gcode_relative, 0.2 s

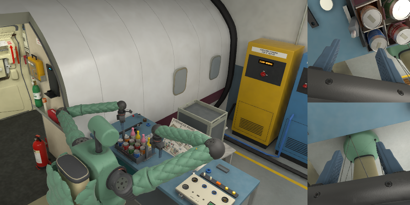R 500 -64 240, 0 0 -100, 0 -100 0, 60. L 594 463 192, 0 -1 -100, -53 -85 1, 64. Base. Camera -604 -1103 1447, 63 62 -46, 71 -70 3

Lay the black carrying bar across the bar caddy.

T2 G91 G1 X35.8 Y27.5 Z2.4 A0.2 B0.1 C6.0 S64.1
